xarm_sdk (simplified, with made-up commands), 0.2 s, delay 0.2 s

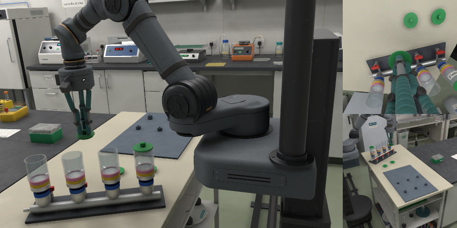R 555 1 205, 0 0 -100, -57 -82 0, 14. Base. Camera -38 846 564, 32 -90 -31, -95 -31 -6
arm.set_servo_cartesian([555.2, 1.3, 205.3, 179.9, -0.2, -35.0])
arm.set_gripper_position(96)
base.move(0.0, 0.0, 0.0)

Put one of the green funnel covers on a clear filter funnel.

arm.set_servo_cartesian([582.2, 95.4, 234.3, 180.1, -0.3, -34.9])
arm.set_gripper_position(53)
base.move(0.0, 0.1, 0.0)
